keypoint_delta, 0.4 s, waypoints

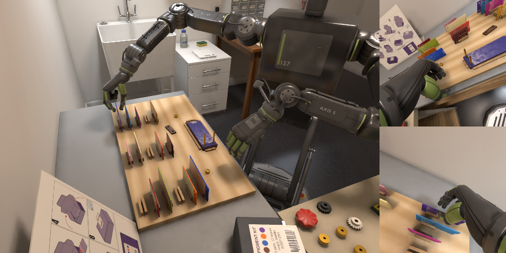R -285 518 837, 8 95 -30, -94 -3 -35, 13, tips 15 33 124, 24 61 125, 6 61 125, -10 40 66, -22 39 59. L 162 529 615, -6 99 13, 91 0 41, 35, tips 15 -22 125, 21 -71 125, 4 -72 126, -12 -73 122, -27 -75 109. Base. Camera 618, 0 59 81, 100 0 0

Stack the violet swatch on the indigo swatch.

R500525502503500498495499496t500499500m500501500r500500500l500500499 L500500500504500502495500498t500500500i500500500m500500500r500500500l500500500 B500500500
